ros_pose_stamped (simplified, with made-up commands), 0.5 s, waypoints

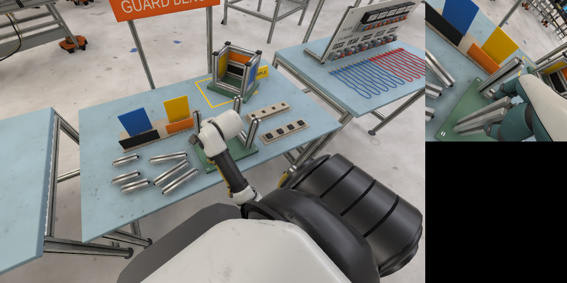R 387 -265 203, -1 -3 -100, 99 -14 0, 23, tips 15 26 124, 24 64 125, 6 64 125, -10 43 56, -22 42 51. Base. Head -35 55. Camera 50 -45 766, 47 -33 -82, -57 -82 0
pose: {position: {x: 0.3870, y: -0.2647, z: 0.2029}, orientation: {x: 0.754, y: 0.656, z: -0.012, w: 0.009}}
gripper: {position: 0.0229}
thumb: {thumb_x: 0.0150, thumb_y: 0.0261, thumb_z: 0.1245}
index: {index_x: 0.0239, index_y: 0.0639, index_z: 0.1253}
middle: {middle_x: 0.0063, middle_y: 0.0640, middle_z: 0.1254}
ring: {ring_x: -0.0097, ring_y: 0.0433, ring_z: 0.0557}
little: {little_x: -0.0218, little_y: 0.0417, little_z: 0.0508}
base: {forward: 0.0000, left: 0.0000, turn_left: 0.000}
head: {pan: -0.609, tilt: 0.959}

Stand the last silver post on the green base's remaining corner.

pose: {position: {x: 0.3830, y: -0.2659, z: 0.1874}, orientation: {x: 0.754, y: 0.656, z: -0.011, w: 0.010}}
gripper: {position: 0.0078}
thumb: {thumb_x: 0.0166, thumb_y: 0.0447, thumb_z: 0.1195}
index: {index_x: 0.0219, index_y: 0.0534, index_z: 0.1229}
middle: {middle_x: 0.0060, middle_y: 0.0575, middle_z: 0.1229}
ring: {ring_x: -0.0098, ring_y: 0.0436, ring_z: 0.0555}
little: {little_x: -0.0214, little_y: 0.0417, little_z: 0.0509}
base: {forward: -0.0001, left: 0.0001, turn_left: 0.000}
head: {pan: -0.597, tilt: 0.957}
